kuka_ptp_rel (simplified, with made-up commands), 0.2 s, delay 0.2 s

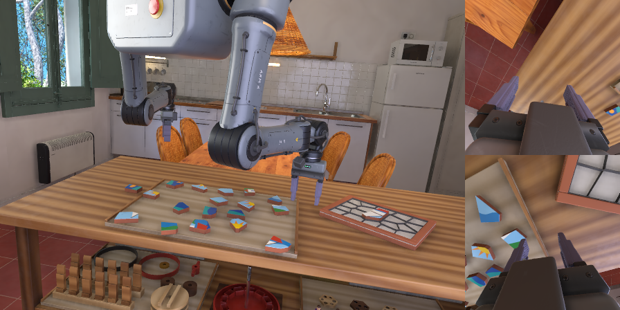R joints -17 2 -2 112 10 -94 -26, 332 -254 74, 0 -1 -100, 31 -95 1, 62. L joints 5 4 35 97 3 -104 -72, 389 495 133, 0 0 -100, -57 -82 0, 94. Torso joints 595. Base. Camera -558 -682 423, 75 62 -23, 65 -76 7

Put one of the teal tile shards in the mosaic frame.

R: PTP_REL {A1 -3.01, A2 5.42, A3 -9.29, A4 3.00, A5 2.18, A6 1.36, A7 1.78}
L: PTP_REL {A1 0.05, A2 0.06, A3 0.02, A4 0.03, A5 -0.01, A6 -0.09, A7 -0.02}
